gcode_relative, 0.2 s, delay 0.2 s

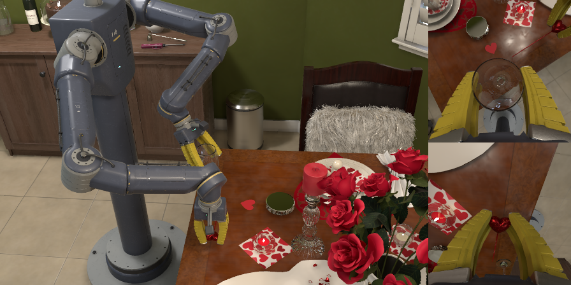R 523 -515 63, 0 0 -100, -100 -8 0, 31. L 461 -260 155, 52 -22 -82, -39 -92 -1, 78. Camera 779 -1506 1167, -19 79 -58, 98 20 -5

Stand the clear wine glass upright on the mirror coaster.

T1 G91 G1 X-0.1 Y-0.1 Z0.0 A0.0 B0.0 C0.0 S0.4
T2 G91 G1 X-0.1 Y-0.5 Z23.6 A0.0 B0.0 C0.0 S69.1
